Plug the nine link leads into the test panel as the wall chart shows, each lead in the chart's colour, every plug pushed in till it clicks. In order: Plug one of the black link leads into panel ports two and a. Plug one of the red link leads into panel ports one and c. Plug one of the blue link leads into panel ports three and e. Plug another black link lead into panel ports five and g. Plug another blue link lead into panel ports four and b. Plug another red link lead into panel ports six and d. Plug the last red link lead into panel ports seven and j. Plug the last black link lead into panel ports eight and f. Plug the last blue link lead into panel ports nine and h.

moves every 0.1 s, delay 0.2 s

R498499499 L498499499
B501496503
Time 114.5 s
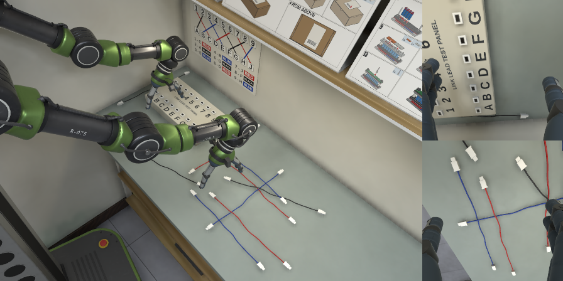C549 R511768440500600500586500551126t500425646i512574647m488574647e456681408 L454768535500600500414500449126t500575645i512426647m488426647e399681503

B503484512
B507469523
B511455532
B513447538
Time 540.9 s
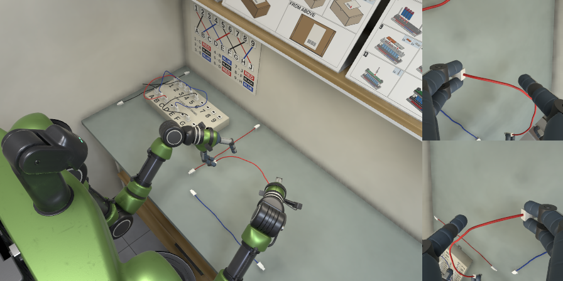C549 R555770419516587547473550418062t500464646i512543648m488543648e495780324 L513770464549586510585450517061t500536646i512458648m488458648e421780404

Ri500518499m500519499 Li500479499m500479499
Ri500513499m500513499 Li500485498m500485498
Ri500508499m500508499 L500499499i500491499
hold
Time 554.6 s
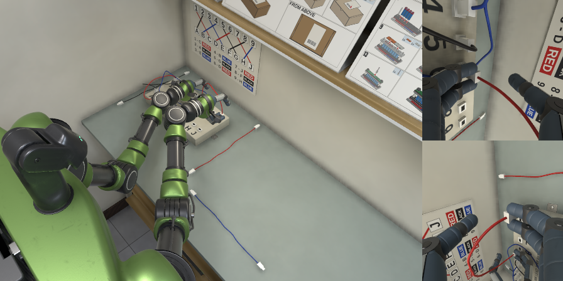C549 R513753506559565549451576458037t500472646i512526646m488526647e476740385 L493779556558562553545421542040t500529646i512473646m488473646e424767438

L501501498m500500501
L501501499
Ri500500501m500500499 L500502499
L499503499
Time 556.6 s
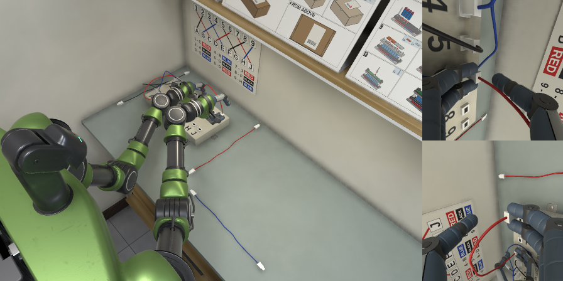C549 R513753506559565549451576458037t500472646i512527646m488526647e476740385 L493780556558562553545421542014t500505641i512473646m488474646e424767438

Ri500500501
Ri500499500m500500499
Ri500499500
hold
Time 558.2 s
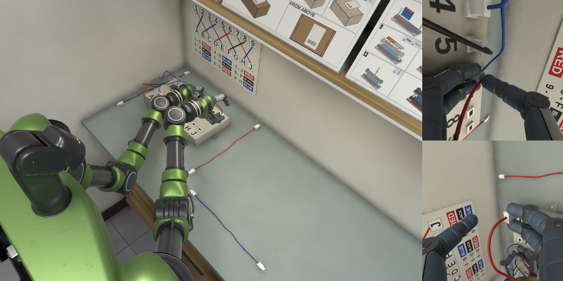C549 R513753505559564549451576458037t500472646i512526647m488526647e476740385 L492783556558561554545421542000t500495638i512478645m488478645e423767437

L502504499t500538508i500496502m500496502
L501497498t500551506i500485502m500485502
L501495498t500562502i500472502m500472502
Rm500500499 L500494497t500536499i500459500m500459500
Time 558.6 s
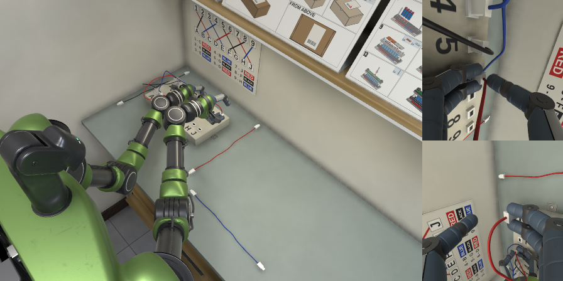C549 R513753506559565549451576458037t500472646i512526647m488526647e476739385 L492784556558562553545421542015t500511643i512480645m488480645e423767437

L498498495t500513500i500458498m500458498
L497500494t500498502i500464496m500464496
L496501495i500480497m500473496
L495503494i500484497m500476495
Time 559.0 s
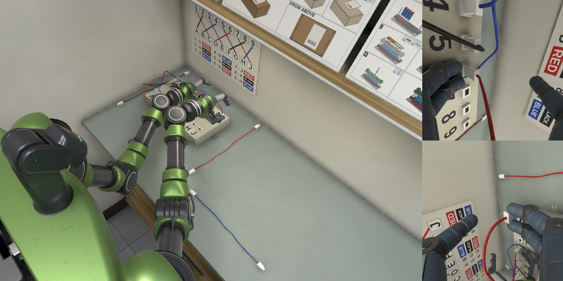C549 R513753506559565549451576458037t500472646i512526647m488526646e476740385 L493780556558561554545421542086t500556644i512452647m488454647e423767437

L495501494
L495497494t500499500i500488498m500479496
L496490495
L497482495i500492500
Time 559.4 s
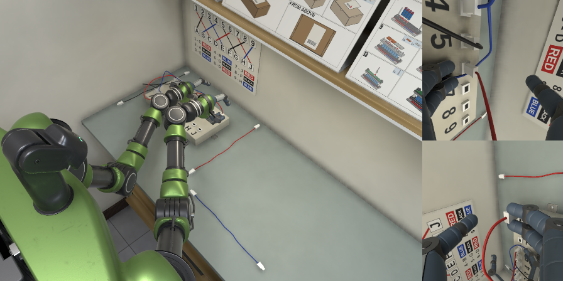C549 R513753506559565549451576458037t500472646i512526647m488526646e476740385 L492779555558561554545421542090t500552646i512444646m488447646e423768436

Rm500500501 L498476496i500497500m500487497
L499473497i500509502m500494499
L500478498i500512502m500512503
Li500511501m500517503
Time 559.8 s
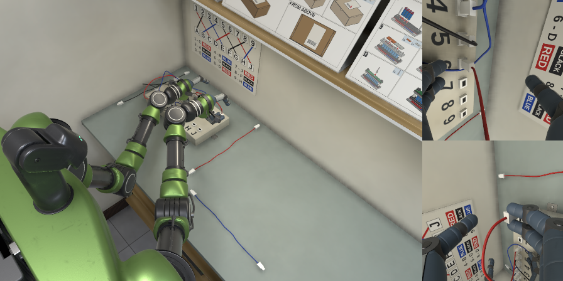C549 R513753506559565549451576458037t500472646i512526647m488526647e476740385 L490774554558562553545421542102t500552646i512436645m488431643e422768436

Lm500516503
Li500503500
hold
Li500501500m500502500
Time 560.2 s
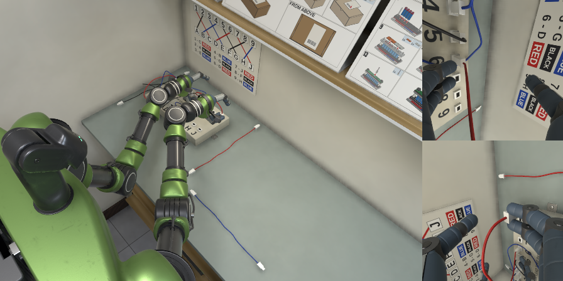C549 R513753506559565549451576458037t500472646i512526647m488526647e476740385 L491770554558562553545421542088t500552646i512448646m488446646e423768436

R501499497 L496495493501501500500
R503500494 L491489484503502501500
R506501491m500500499 L487478471505504501500
R507503489 L487466457507507502500
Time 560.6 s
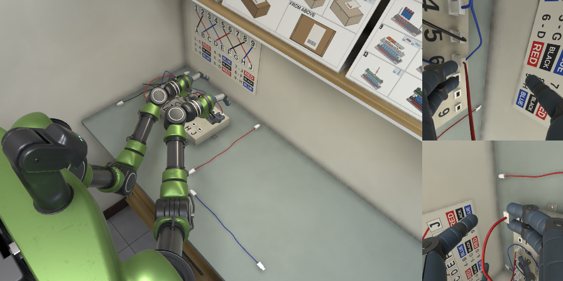C549 R513753506559565549451576458037t500472646i512526647m488526647e476740385 L490770553558562553545421542086t500552646i512449646m488449647e423768436

R508504489 L491457447508510503500
R508504490 L498452442508512504500
R507504490 L504451441508513504500
R507504491 L508450441508514505500
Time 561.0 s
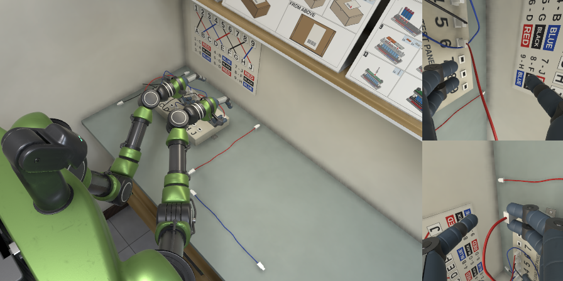C549 R516755503559565549451576458037t500472646i512526647m488526646e477743383 L487759540561559553550420532086t500552646i512449646m488449647e419772429

R506504491 L510451441509514505500
R506504491 L511450441509514505500
R506504491 L511451441510513505500
R507503491m500500501 L510450441510512504500
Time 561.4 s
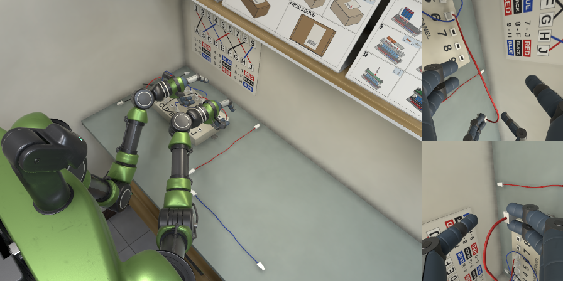C549 R518756501559565549451576458037t500472646i512526647m488526646e478746380 L489743521565558550558420516086t500552646i512449646m488449647e419775424

R507503492 L508454445510510503500
R506503492 L505461452509508502500
R504502494 L503472465507505501500
L501484480504503500500
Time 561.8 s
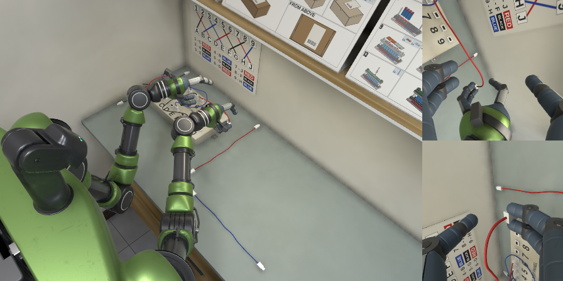C549 R520758498558565549451576458037t500472646i512526647m488526647e479749378 L492728503568555548563422500086t500552646i512449646m488449647e421775423

L500493491
hold
Ri500501500
hold
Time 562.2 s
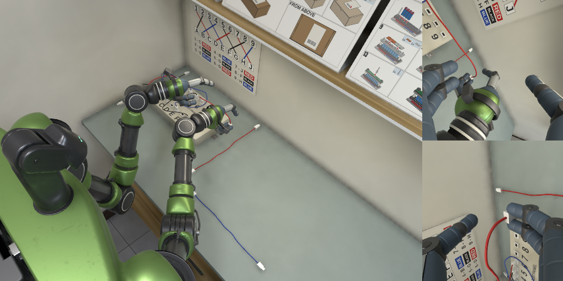C549 R521758497559565549451576458037t500472646i512526647m488526647e479750377 L493723496570553548563423494086t500552646i512449646m488449647e422775423

hold
Rm500500499 B499505500
B498513500
B497523500
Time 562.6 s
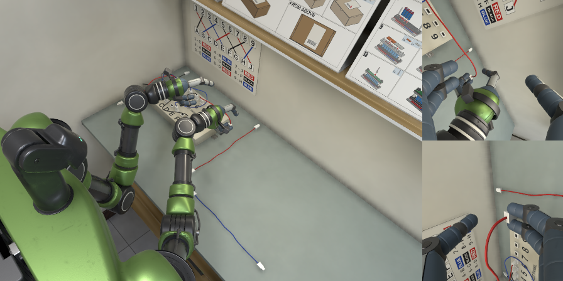C549 R521758497559565549451576458037t500472646i512527647m488526647e479750377 L493723496570553548563423494086t500552646i512449646m488449647e422775423

Ri500499500 B496532500
B494541500
B493548500
B492554500
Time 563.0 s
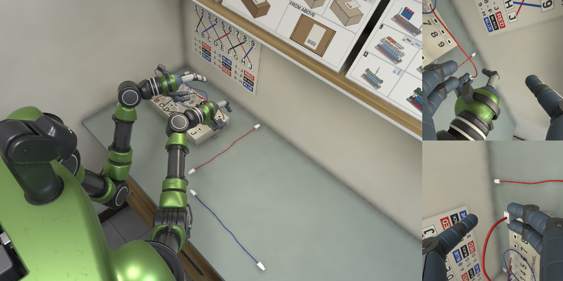C549 R513758504558565549451576458037t500472646i512526647m488526646e473750383 L485722503570553548563423494086t500552646i512449646m488449647e415775428

B492558500
B491562500
B491564500
Rm500500501 B490564500
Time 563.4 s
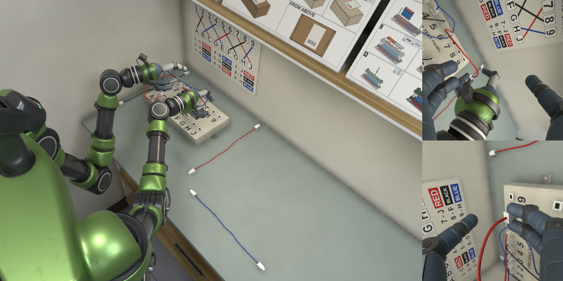C549 R495758519559565549451576458037t500472646i512526647m488526646e456750397 L467722518570553548563423494086t500552646i512449646m488449647e398775443

B491562500
L501498497 B491560500
R501498497500500500500 B492556500
R501499498 B493551500
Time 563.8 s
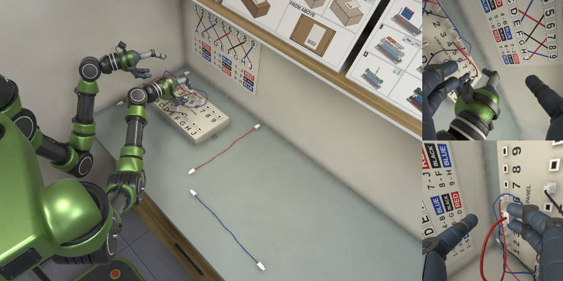C549 R474758537559565549451576458037t500472646i512526647m488526647e436750414 L446723536570553548563423494086t500552646i512449646m488449647e378775460

B494544500
B495536500
B496527500
B497518500
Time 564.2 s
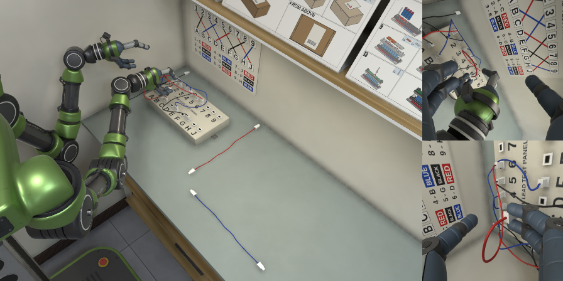C549 R459758550559565549451576457037t500472646i512526647m488526647e419750428 L431723549570553548563423494086t500552646i512449646m488449647e361775474

B499508500
hold
Rm500500499
hold
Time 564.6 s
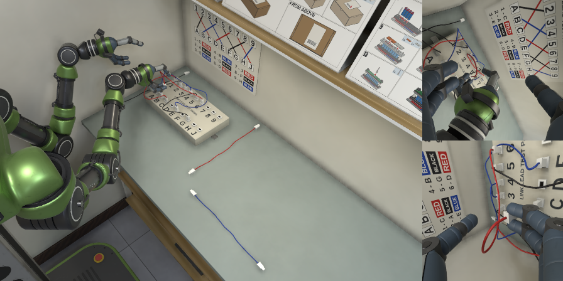C549 R454758554559565549451576457037t500472646i512526647m488526647e413750433 L426722553570553548563423494086t500552646i512449646m488449647e355775479

Ri500501500
hold
hold
hold
